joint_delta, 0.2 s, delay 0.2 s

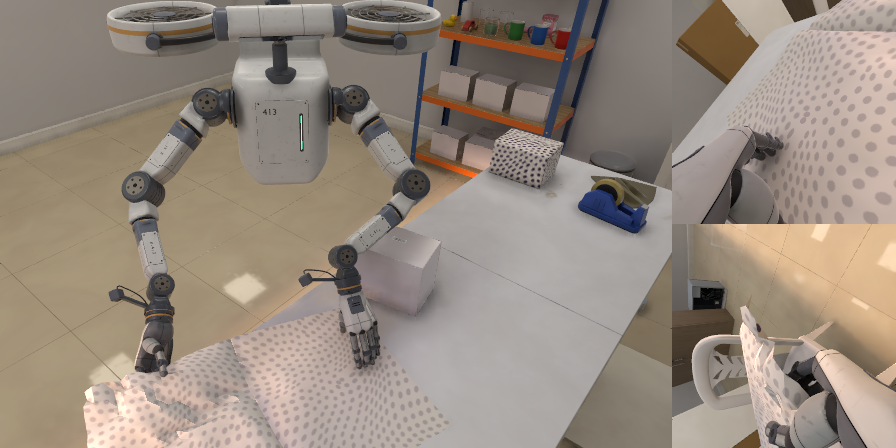R joints 38 42 -69 62 -39 -14 -109, 619 -274 833, 90 44 6, 29 -49 -82, 30, tips 15 25 124, 21 70 125, 4 69 125, -12 70 122, -28 71 109. L joints 46 35 -82 87 14 -64 86, 487 148 753, 1 2 -100, -97 -26 -2, 96, tips 15 12 122, 21 -106 124, 4 -105 126, -13 -107 122, -28 -103 103. Torso joints 602. Camera 1320 13 1694, -82 9 -57, 9 100 2

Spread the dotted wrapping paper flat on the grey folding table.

R471535514546486490511519t500490500i500509500m500509500r500509500l500510500 L499499499494508504496499t500500501i500500500m500499500r500501500l500499499
